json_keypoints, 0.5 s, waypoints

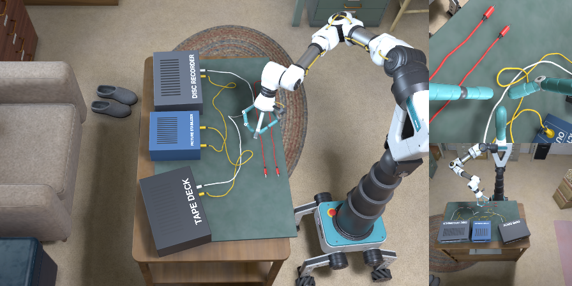R 491 -215 90, 23 42 -87, 94 12 31, 22, tips 0 -18 168, 15 9 167, -15 9 168. Base. Camera 795 769 1785, -7 -50 -86, -99 10 2
{"arm": {"points": [462.8, -266.3, 195.3, 470.7, -217.9, 83.7, 510.8, -212.9, 96.9], "thumb": [0.0, -17.8, 167.8], "index": [15.3, 9.0, 167.5], "middle": [-14.8, 9.1, 167.6]}, "base": [0.0, 0.0, 0.000]}

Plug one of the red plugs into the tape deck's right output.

{"arm": {"points": [452.5, -149.1, 138.4, 437.1, -112.6, 23.1, 475.4, -95.8, 31.2], "thumb": [0.0, -17.3, 167.7], "index": [15.6, 9.0, 167.7], "middle": [-14.7, 9.1, 167.7]}, "base": [0.0, -0.1, 0.000]}
